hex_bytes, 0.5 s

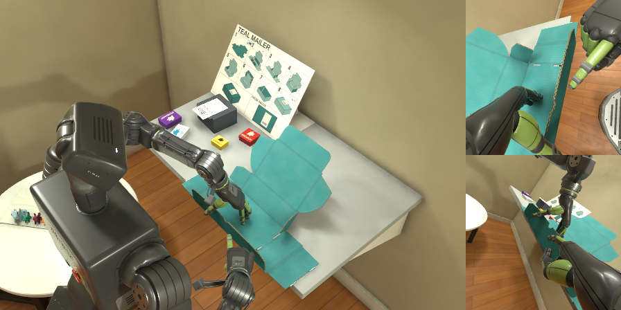R -9 1238 786, 1 95 33, 4 -33 94, 0, tips 32 83 87, 34 136 104, 5 40 64, -9 37 58, -21 38 55. L -37 1212 955, -29 96 4, -95 -29 5, 96, tips 15 13 123, 21 -106 124, 4 -110 125, -13 -107 121, -28 -104 102. Base. Camera 2047, -1 70 71, 100 1 0

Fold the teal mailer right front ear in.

43348770696D89A55CFFF8008008007BF8497BE8008008008008008008008008008087FF7FD8008008000007FD7DE806800800800806824801800800800800800800800800800
